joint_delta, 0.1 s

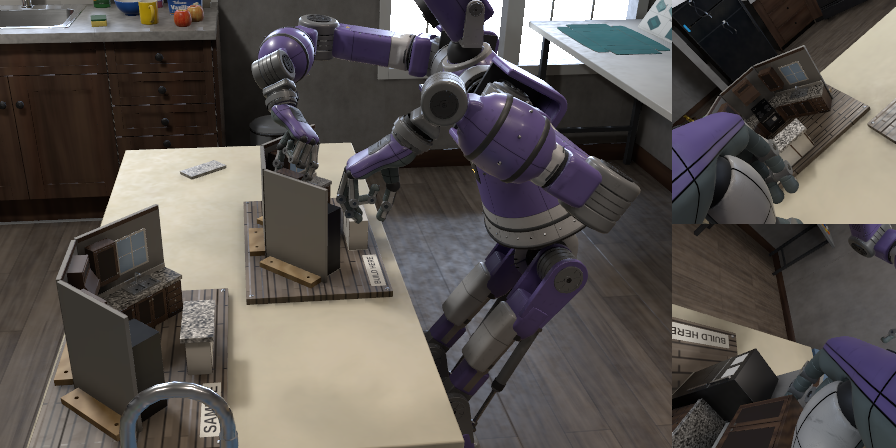R joints 122 26 -93 99 124 -54 -81, 445 82 208, 30 30 -91, -71 71 0, 34, tips 15 13 124, 15 80 125, 6 45 63, -10 44 55. L joints 143 108 -86 121 96 -84 4, 345 430 287, 0 0 -100, -98 17 0, 21, tips 14 -29 124, 24 -65 125, 7 -65 126, -10 -40 66. Torso joints 439. Base. Camera 540 1555 831, -11 -89 -44, -99 12 1

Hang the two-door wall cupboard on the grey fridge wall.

R497501498501498503498485t501522496i502477496m500500500r500500500 L500500499500499501500501t500500500i500500500m500500500r500500500 B500500500
